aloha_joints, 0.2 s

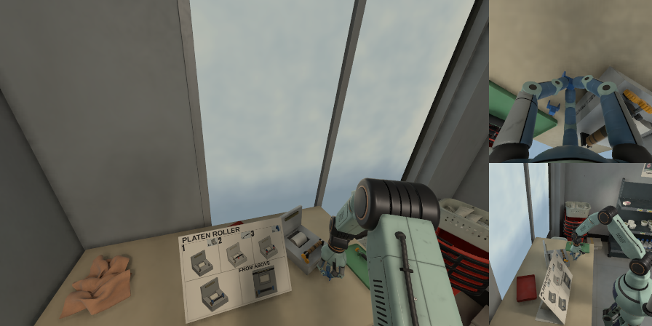R joints 32 42 100 4 35 -57, 437 -281 891, 1 0 -100, 93 36 1, 9, tips 0 -12 145, 11 6 145, -11 6 146. Torso joints 322. Base. Camera 58 187 1609, 89 -23 -39, -25 -97 0
[0.566, 0.739, 1.737, 0.068, 0.604, -0.987, 0.06, 0.000, -0.012, 0.145, 0.011, 0.006, 0.145, -0.011, 0.006, 0.146, 0.322, 0.000, 0.000, 0.000]

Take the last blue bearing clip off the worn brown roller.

[0.571, 0.753, 1.740, 0.091, 0.582, -1.003, 0.00, 0.000, -0.006, 0.142, -0.001, 0.002, 0.139, 0.002, 0.001, 0.139, 0.322, 0.000, 0.000, 0.000]
